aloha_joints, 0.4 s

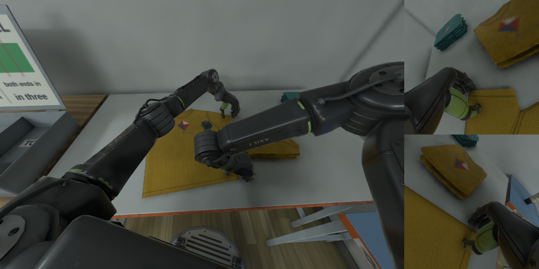R joints 108 -1 -113 112 -87 99 -9, 351 -27 16, 1 -1 -100, 45 -89 1, 35, tips 15 22 125, 21 72 125, 4 72 125, -12 73 122, -27 75 109. L joints 79 6 -60 33 87 -68 -49, 660 36 17, 0 -1 -100, -40 92 -1, 35, tips 15 -22 124, 21 -72 125, 4 -72 125, -12 -73 122, -28 -75 109. Torso joints 293. Base. Camera 99 22 461, 65 18 -73, 27 -96 0
[1.371, 0.104, -1.056, 0.568, 1.525, -1.195, -0.848, 0.37, 0.015, -0.022, 0.124, 0.021, -0.072, 0.125, 0.004, -0.072, 0.125, -0.012, -0.073, 0.122, -0.028, -0.075, 0.109, 1.892, -0.016, -1.969, 1.960, -1.515, 1.735, -0.150, 0.36, 0.015, 0.022, 0.125, 0.021, 0.072, 0.125, 0.004, 0.072, 0.125, -0.012, 0.073, 0.122, -0.027, 0.075, 0.109, 0.293, 0.000, 0.000, 0.000]

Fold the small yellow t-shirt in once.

[1.367, 0.102, -1.055, 0.564, 1.524, -1.192, -0.851, 0.37, 0.015, -0.021, 0.125, 0.021, -0.072, 0.125, 0.004, -0.072, 0.125, -0.012, -0.073, 0.122, -0.027, -0.075, 0.109, 1.888, -0.023, -1.975, 1.957, -1.517, 1.735, -0.148, 0.40, 0.016, 0.018, 0.125, 0.021, 0.072, 0.125, 0.004, 0.073, 0.125, -0.012, 0.073, 0.122, -0.027, 0.075, 0.109, 0.293, 0.000, 0.000, 0.000]
